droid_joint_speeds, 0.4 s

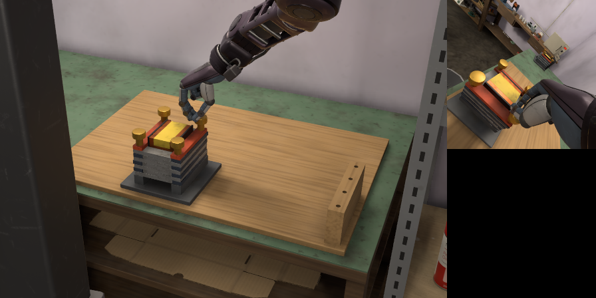R joints 44 39 -83 72 104 -39 -75, 430 -121 135, 0 0 -100, 10 100 0, 0, tips 26 38 98, 16 52 105, 1 48 104, -8 36 47, -18 35 42. Torso joints 932. Base. Camera -607 -414 700, 84 19 -51, 23 -97 1

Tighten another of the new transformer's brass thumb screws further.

[0.04, 0.04, -0.02, 0.11, -0.06, 0.01, 0.11, 0.45, -0.017, -0.020, 0.003, 0.007, 0.018, 0.000, 0.011, 0.045, 0.005, 0.000, -0.006, 0.017, -0.001, -0.006, 0.014, 0.000, -0.001, 0.000, -0.002]
